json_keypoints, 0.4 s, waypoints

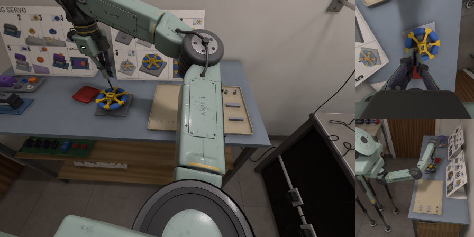R 644 379 147, 0 0 -100, -99 12 0, 4. Base. Camera 230 16 489, 60 13 -79, 21 -98 0
{"arm": {"points": [643.8, 378.8, 266.8, 655.9, 377.2, 146.8, 632.4, 380.0, 146.7]}, "base": [0.0, 0.0, 0.000]}

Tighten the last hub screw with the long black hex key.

{"arm": {"points": [648.9, 380.5, 266.6, 655.7, 388.3, 146.6, 642.6, 373.1, 146.5]}, "base": [0.0, 0.1, 0.000]}
